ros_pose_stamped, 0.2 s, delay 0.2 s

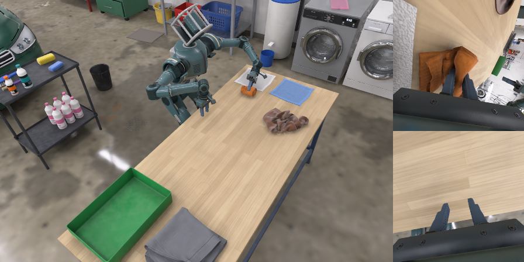R 387 -343 144, 1 0 -100, 0 -100 0, 42. L 446 154 40, 12 -78 -61, 9 -61 79, 16. Base. Camera 1217 -1493 1350, -45 57 -69, 81 58 -4
right_pose: {position: {x: 0.3872, y: -0.3426, z: 0.1438}, orientation: {x: -1.000, y: 0.002, z: -0.003, w: 0.001}}
right_gripper: {position: 0.0420}
left_pose: {position: {x: 0.4463, y: 0.1537, z: 0.0396}, orientation: {x: 0.896, y: 0.067, z: 0.031, w: 0.438}}
left_gripper: {position: 0.0160}
base: {forward: 0.0000, left: 0.0000, turn_left: 0.000}

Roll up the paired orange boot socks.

right_pose: {position: {x: 0.3873, y: -0.3427, z: 0.1441}, orientation: {x: -1.000, y: 0.002, z: -0.003, w: 0.001}}
left_pose: {position: {x: 0.4454, y: 0.1558, z: 0.0398}, orientation: {x: 0.894, y: 0.066, z: 0.035, w: 0.442}}
left_gripper: {position: 0.0310}
base: {forward: 0.0000, left: -0.0001, turn_left: 0.000}
